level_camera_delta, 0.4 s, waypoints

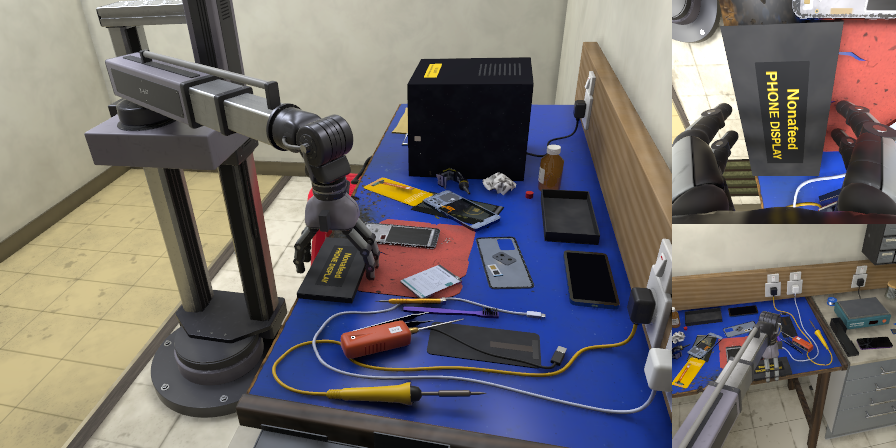R -44 568 826, 0 100 0, 96 0 -27, 116, tips 18 -66 147, 18 66 146, -18 66 146, -18 -66 146. Camera 1343, -4 50 86, 100 8 0

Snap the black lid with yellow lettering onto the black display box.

R500500500500500500474t500514500i500486500m500486500r500514500
